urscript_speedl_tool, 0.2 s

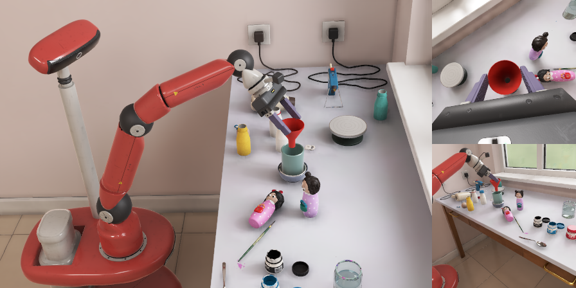R 132 983 1451, 59 75 -31, -46 0 -89, 68. Camera 1942, -5 58 81, 100 8 0

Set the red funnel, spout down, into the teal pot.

speedl(in_tool([-0.002, -0.024, 0.000, 0.00, 0.00, 0.00]), a=5)
rq_move(105)
